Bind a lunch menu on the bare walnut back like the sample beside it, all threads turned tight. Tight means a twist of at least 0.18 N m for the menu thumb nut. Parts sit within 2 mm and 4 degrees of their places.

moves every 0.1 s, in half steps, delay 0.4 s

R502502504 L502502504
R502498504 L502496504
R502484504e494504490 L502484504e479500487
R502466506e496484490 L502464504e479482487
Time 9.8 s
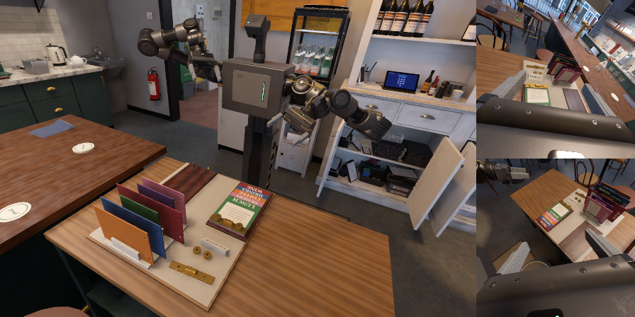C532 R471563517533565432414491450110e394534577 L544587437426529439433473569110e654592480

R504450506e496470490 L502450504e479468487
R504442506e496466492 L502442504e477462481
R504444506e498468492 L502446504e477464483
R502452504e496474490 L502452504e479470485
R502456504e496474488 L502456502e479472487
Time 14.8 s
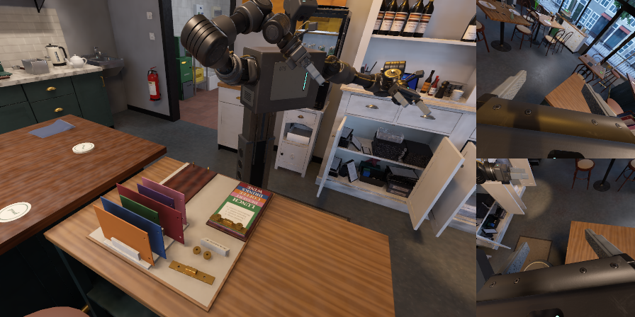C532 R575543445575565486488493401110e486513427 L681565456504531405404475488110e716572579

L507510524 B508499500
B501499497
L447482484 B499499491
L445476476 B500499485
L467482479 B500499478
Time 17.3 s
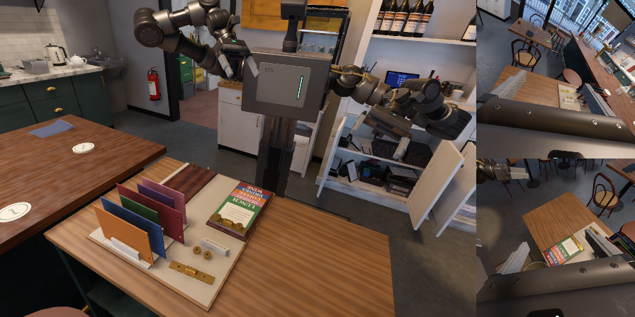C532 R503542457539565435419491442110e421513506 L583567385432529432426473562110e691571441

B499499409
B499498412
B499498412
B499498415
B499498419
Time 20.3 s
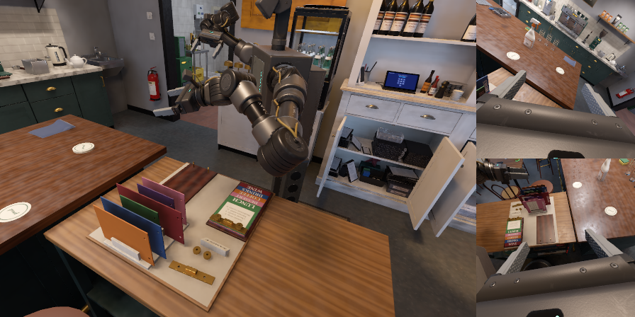C532 R462542550464565433409491540110e465515651 L441567444407529523516473595110e537571382

R502506508 L504500508500500500460 B500500500
R498522504498496500500e481516483 L512510496498502498460
R492536496496490500500e482530493 L517522481496502498460
R492548490496486500500e480542499 L521530469494504498460e590488486
R494548490496486500500e480548499 L525532465494504498460e586478491
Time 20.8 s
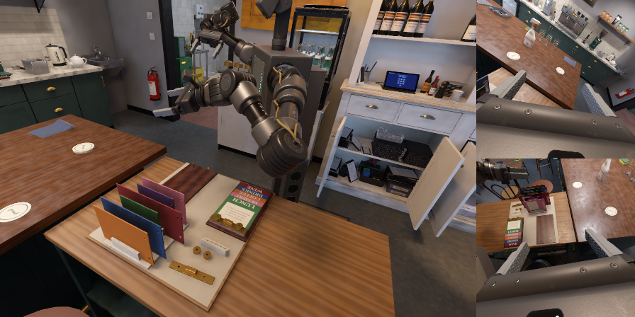C532 R461542549464565434409491540110e465516652 L441567443407529524516473595109e537572382

R494550490496486498500e478556497 L525532465494506498460e570490497
R490552492494486498500 L525536467496506498473e552530508
R484556495492486498500 L525544465496506496500e543572516
R482560495492486498500 L526546461494506496500e539588524
R482570493490484498500 L532550453492506496500
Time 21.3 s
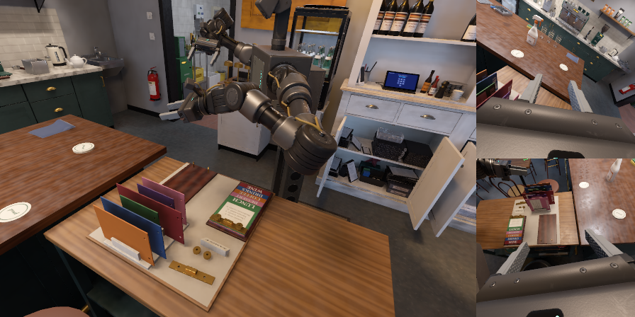C532 R458554546473563428405493529110e464525656 L446574434409532526519478596030e556566379

R482586489490478498500 L542560440490508496500
R479600487488476498500 L547570430490510494500
R477604483488474498500 L549570426490510494500
R477608483488474498500 L545572426490510494500e543514516
R477608483488474498500 L543574426490510494500
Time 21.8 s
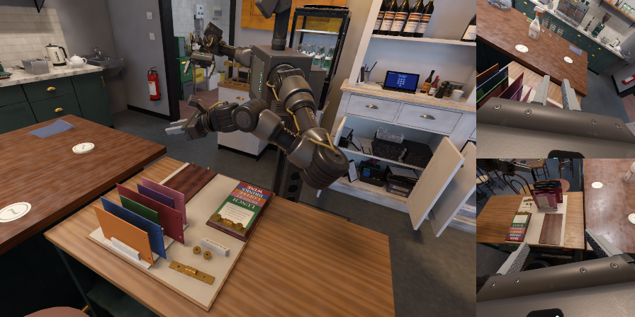C532 R454570544484559421402495517110e463548660 L452586423411536529524482595024e569585385

R477606485486474499500 L543572426490510494500
R479606487488474500500 L545572428488510494500
R479606487488474500500e486560453 L545574428488510494500
R479604487488476500500e480552443 L541574430488510494500
R477604487488476498500e475546435 L539576432490510494500
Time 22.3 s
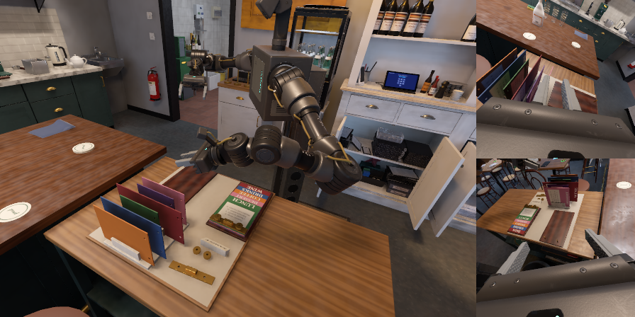C532 R447599538506549413400498492110e466574660 L464606401416543534533490594024e583592391

R479604487488476498500 L535576435490510494500
R482594489490478500500 L530574441490510496500
R486582491492480500500 L520566451490508496500
R488562494492484500500 L511554470492506496500
R492546496494490500500 L502540488
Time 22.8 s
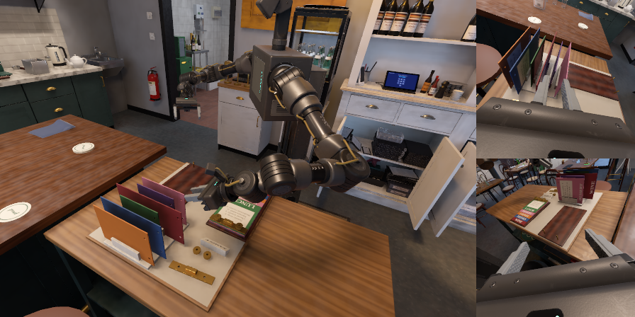C532 R441622535524541412404497473110e465587651 L473623385421549537540496592024e586589391

R496532500496494500500 L496526500498502498500
hold
hold
R502500504
hold
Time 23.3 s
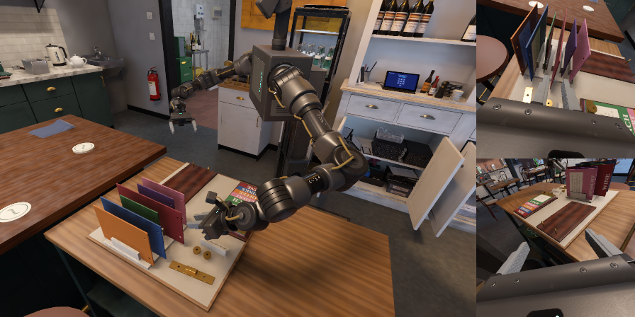C532 R438637532535535413408495461110e461592640 L474637376424553538545500589024e582586388

L502502508
L489512514
L475524523
L463532529
L459538532
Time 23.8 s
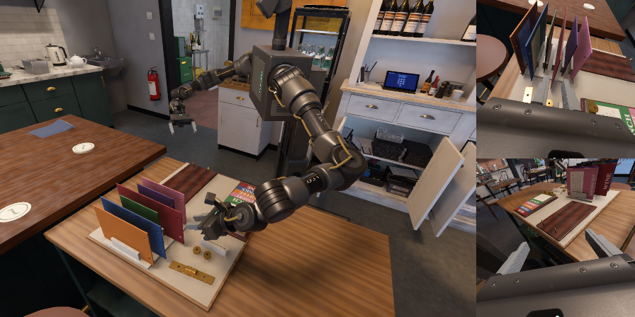C532 R438638532535535413408495461110e461592639 L474637377424553538545500589024e581585388

L461534530
L471528525502502500500
L485514517
L498504510
hold
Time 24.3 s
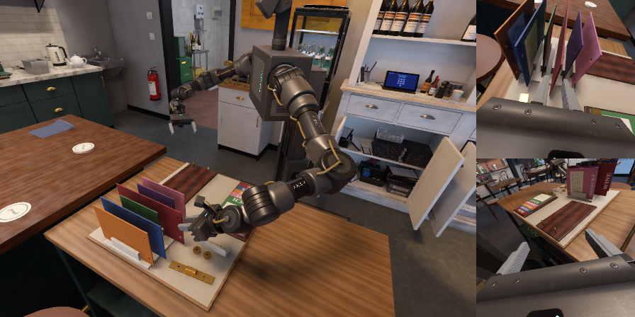C532 R438638532535535413408495461110e461592639 L464645382424553538545500589024e574590388

L506500506498500500476
hold
hold
hold
hold
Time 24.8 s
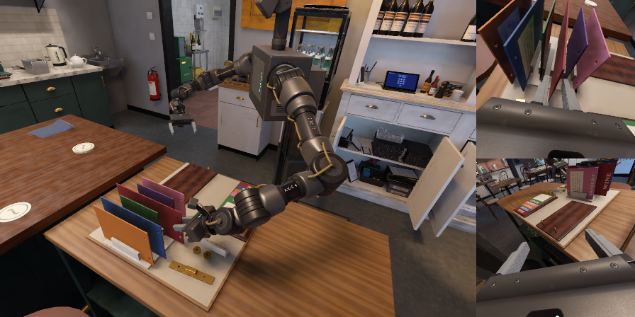C532 R438638532535535413408495461110e461592639 L462647383425553539546500589024e571591388

hold
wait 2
L508498510
L508498512
L508498512502500500500
hold
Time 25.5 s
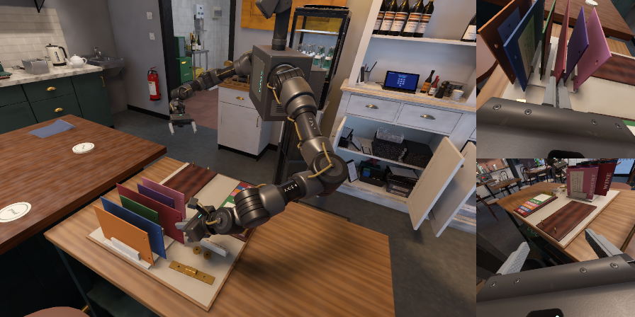C532 R438638532535535413408495461110e461592639 L462647383425553538545500589002e571591388

hold
hold
L508498510e476488489
Le477470483
Le475456477
Le471452477
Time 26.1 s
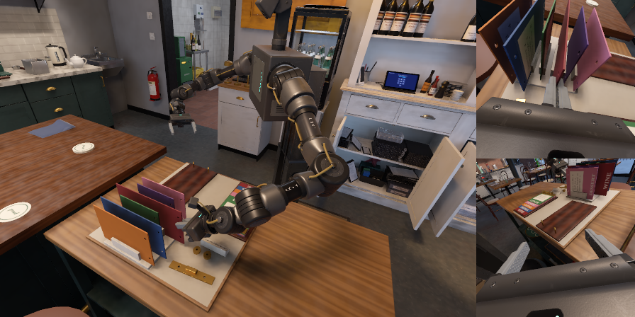C532 R438638532535535413408495461110e461592639 L462647383424553538545500589002e572591388

L510498508e469454479
L512496508e469456481
Le467462483
L514496505e465464485
Le463472487
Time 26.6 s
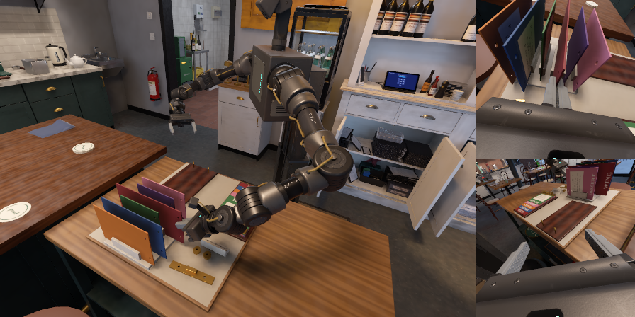C532 R438638532535535413408495461110e461592639 L462647384424553538544500590002e571581384

L512496506498502498500e466482491
L512488506e476488495
L512468504e482482495
L512446504
L510426506
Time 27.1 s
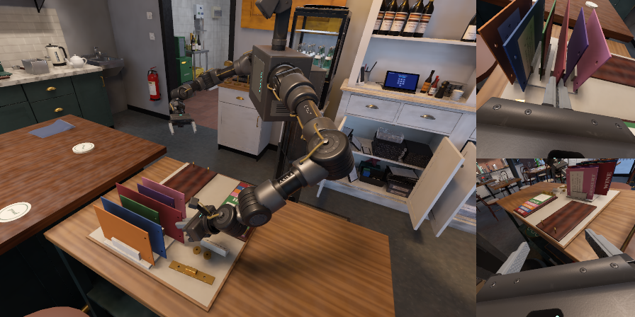C532 R438638532535535413408496461110e461592640 L462647384424553538544500590002e566568380

L498416512502500502500
L477408521506498504500
L455406528510494508500
L441406532514492509500
L435410535516490509500
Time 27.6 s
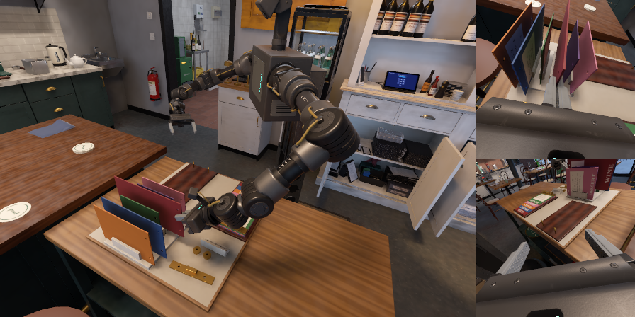C532 R438638532535535413408495461110e461592639 L461632384424553538544499590002e561550378

L427416539516486509500
L426428547518484511500
L422442561522482511500
L421458575524482511500
L421476589524482511500
